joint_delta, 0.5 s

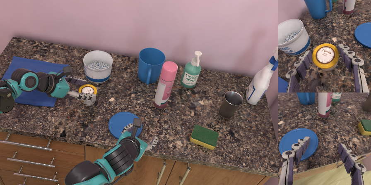R joints -6 24 133 27 40 154, 695 -37 64, 73 37 -58, 38 -92 -10, 76. L joints 12 14 138 24 39 150, 638 244 67, 82 -8 -57, -10 -99 0, 70. Torso joints 27. Camera 252 -412 903, 48 47 -74, 78 -61 12

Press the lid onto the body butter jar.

R500502500500500500500 L500518522499502501490
